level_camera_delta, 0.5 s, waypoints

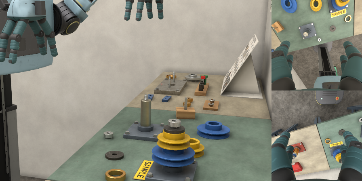R -251 130 907, 0 100 0, 52 0 85, 112, tips 19 -66 131, 19 66 131, -19 66 131, -19 -66 131. L 27 47 1145, 0 100 0, -52 0 -85, 112, tips 19 66 131, 19 -66 131, -19 -66 131, -19 66 131. Base. Camera 1302, 0 23 97, 100 -1 0

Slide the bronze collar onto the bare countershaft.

R498499501500500500500 L498499501500500500500 B536507464
